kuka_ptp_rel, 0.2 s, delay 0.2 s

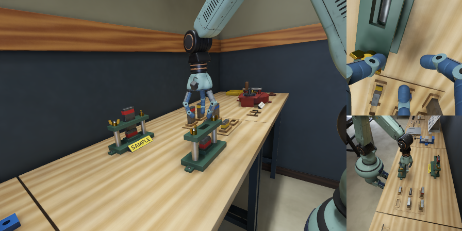R joints 20 7 108 4 55 -10, 390 -139 979, -1 0 -100, 98 -20 -1, 52, tips 0 -36 147, 29 16 146, -29 16 147. Torso joints 208. Base. Camera 81 411 1160, 60 -75 -28, -79 -61 -9

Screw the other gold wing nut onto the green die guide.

PTP_REL {A1 0.93, A2 -2.08, A3 3.07, A4 0.44, A5 -0.87, A6 -7.14}
GRIP(49.4)
